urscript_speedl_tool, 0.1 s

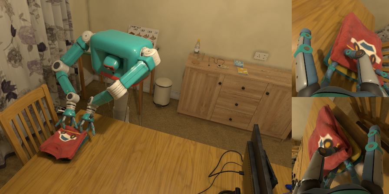R -476 995 1027, -9 66 -75, 35 72 60, 22, tips 0 -18 124, 86 0 117, 0 17 120, -88 0 116. L -351 992 992, -23 64 -74, -35 -76 -55, 23, tips 0 20 124, 86 0 116, 0 -16 121, -86 0 117. Base. Camera 1056, 4 56 83, 100 -7 0

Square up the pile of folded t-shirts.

speedl(in_tool([0.000, 0.000, 0.000, 0.00, 0.00, 0.00]), a=5) # right
rq_move(66) # right
set_thumb([0.000, 0.000, 0.000]) # right
set_index([0.000, 0.000, 0.000]) # right
set_middle([0.000, 0.064, -0.015]) # right
set_ring([0.000, 0.000, 0.000]) # right
speedl(in_tool([0.000, 0.000, 0.000, 0.00, 0.00, 0.00]), a=5) # left
rq_move(71) # left
set_thumb([0.000, 0.000, 0.000]) # left
set_index([0.047, 0.000, -0.039]) # left
set_middle([0.000, -0.044, -0.012]) # left
set_ring([-0.010, 0.000, -0.003]) # left
set_base([0.000, 0.000, 0.00])
